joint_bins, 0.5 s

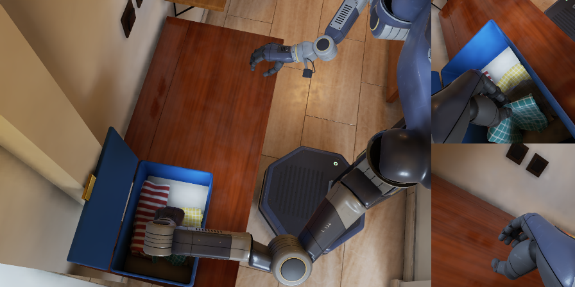R joints 81 71 -147 124 142 54 -63, 396 -202 92, 41 15 -90, 91 -7 40, 35, tips 15 22 124, 21 71 125, 4 72 125, -13 72 122, -28 74 109. L joints 52 68 -62 51 76 -95 -94, 532 419 131, 3 30 -95, -6 95 30, 0, tips 15 -36 125, 21 -49 125, 4 -49 125, -13 -47 122, -27 -49 110. Torso joints 620. Base. Camera 401 558 1233, 7 -37 -93, -97 -23 2

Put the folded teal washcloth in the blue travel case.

128 128 128 128 128 128 128 92 128 128 128 128 128 128 128 128 128 128 128 128 128 128 128 127 116 113 156 115 141 157 0 128 128 128 128 128 128 128 128 128 128 128 128 128 128 128 128 128 128 128
